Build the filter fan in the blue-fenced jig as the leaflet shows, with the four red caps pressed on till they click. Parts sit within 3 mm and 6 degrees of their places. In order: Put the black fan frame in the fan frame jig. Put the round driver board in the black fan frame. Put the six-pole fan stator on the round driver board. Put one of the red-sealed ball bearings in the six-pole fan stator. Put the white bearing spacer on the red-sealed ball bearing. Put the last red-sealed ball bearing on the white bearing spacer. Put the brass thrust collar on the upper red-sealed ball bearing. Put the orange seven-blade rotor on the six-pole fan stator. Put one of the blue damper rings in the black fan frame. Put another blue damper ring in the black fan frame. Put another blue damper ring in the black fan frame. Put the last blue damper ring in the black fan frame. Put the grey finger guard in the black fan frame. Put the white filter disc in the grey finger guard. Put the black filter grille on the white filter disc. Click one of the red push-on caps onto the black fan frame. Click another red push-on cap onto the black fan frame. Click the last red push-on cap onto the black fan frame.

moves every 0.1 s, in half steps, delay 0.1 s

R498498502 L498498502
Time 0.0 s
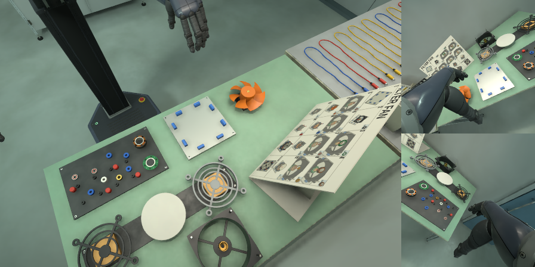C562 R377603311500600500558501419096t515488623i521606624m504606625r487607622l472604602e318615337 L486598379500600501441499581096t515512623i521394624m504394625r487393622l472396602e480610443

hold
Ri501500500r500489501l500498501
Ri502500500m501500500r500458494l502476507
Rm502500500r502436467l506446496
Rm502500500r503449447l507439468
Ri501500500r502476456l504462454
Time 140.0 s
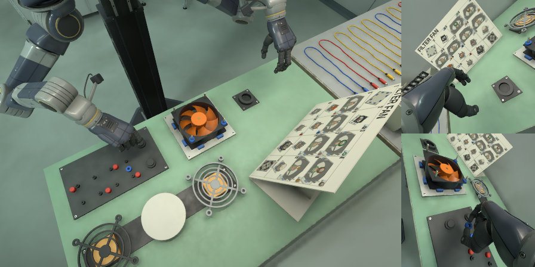C562 R443649322500600500595500469006t518531606i518561608m507544567r490541560l478540554e352633347 L561632390500600500448501586062t515492624i523415625m506415625r490460566l478461560e544635469

R560476548500512500500
R566482554500512500500e566478440
R572488558500514498500e582476442
R576492562500514498500e602478446
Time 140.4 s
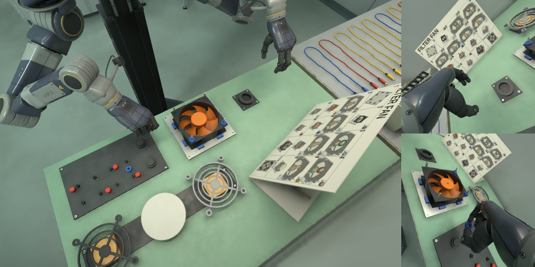C562 R454644331499600500593500462006t518531606i518561608m507544567r490541560l478540554e364629334 L561632390500600500448501586062t515492624i523415625m506415625r490460566l478461560e544635469

R578496564500514500500e618480452
R580498564500516500500e628482464
R580500564500516498500t500502499r500501500e632482480
R578500566500514498500e630482492
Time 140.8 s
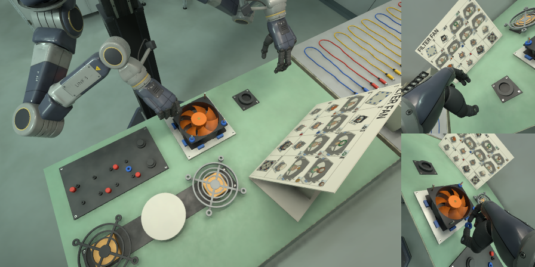C562 R474643346499600500587500451006t518531606i518561608m507544567r490541560l478540554e389624324 L561632390500600500448501586062t515492624i523415625m506415625r490460566l478461560e544635469

R578500564500512500500r500501499e628482506
R576502562500512500500e618484518
R570504558500510498500e602488528
R556504548500508498500e578492528
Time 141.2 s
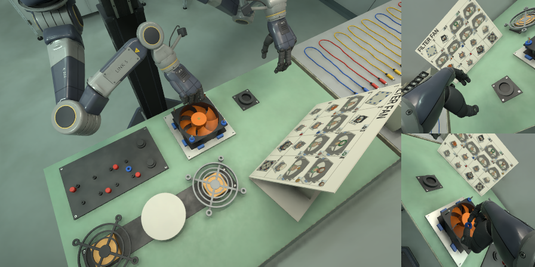C562 R492643360499600500581501442006t518532606i518561608m507544567r490542560l478540554e417620325 L561632390500600500448501586062t515492624i523415625m506415625r490460566l478461560e544635469

R540504534500506498500m500500501r500500501e554494522
R522510520
R508514510 L496498500
R500510504
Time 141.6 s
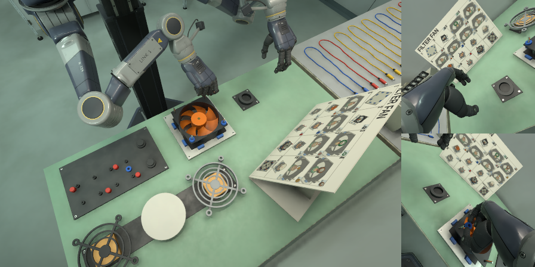C562 R502645368500600499579500438006t518532606i518561608m506544568r490542560l478540554e430619330 L561632391500600500448501586062t515492624i523415625m506415625r490460566l478461560e544635469

R496504502500500500500
hold
R498498500
R498498500
hold
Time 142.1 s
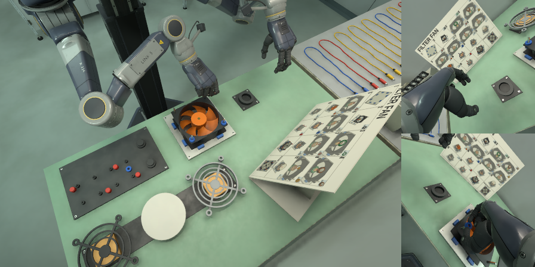C562 R503647368500600499579500438006t518532606i518561608m506544568r490542560l478540554e430620330 L561632391500600500448501586062t515492624i523415625m506415625r490460566l478461560e544635469

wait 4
R496498500
hold
hold
hold
R496506500
R496512500
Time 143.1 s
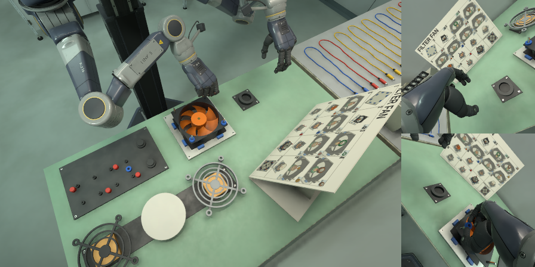C562 R503646368500600499579500438006t518532606i518561608m506544568r490542560l478540554e430620330 L561632390500600500448501586062t515492624i523415625m506415625r490460566l478461560e544635469

R496512500
R496514500500502500500
R496522500
R498530502
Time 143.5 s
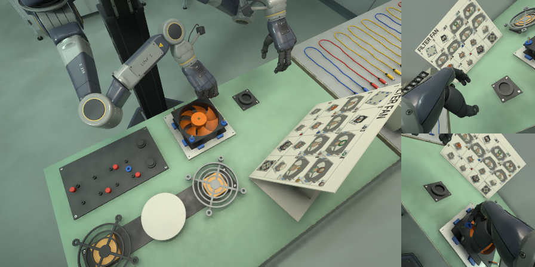C562 R502649368500600499578500438006t518532606i518561608m506544568r490542560l478540554e429622330 L561632390500600500448501586062t515492624i523415625m506415625r490460566l478461560e544635469

R498528500t499501500
R496522500i500497499
R496512500t500501500i500499500
Rt501499500i500501500
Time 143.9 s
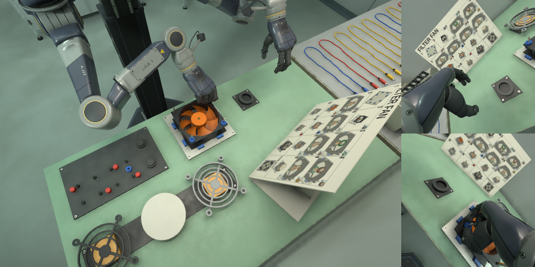C562 R502656368499600500578500438006t518532606i518561608m506544568r490542560l478540554e427625331 L561632390500600500448501586062t515492624i523415625m506415625r490460566l478461560e544635469

Rt501497501i500502500
Rt500496500i500504500
hold
R498500502t499499499
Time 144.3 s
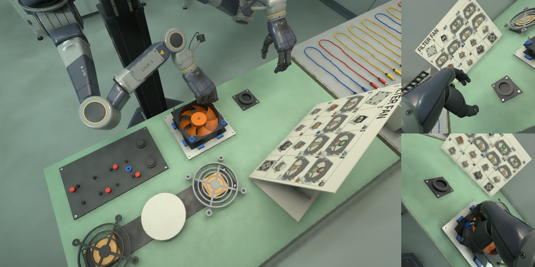C562 R502656367499600499578500438009t519529607i518563608m506544568r490542560l478540554e427625331 L561632391500600500448501586062t515492624i523415625m506415625r490460566l478461560e544635469

Ri499502500
Rt500501500
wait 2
R498484500e504486496
R496470500
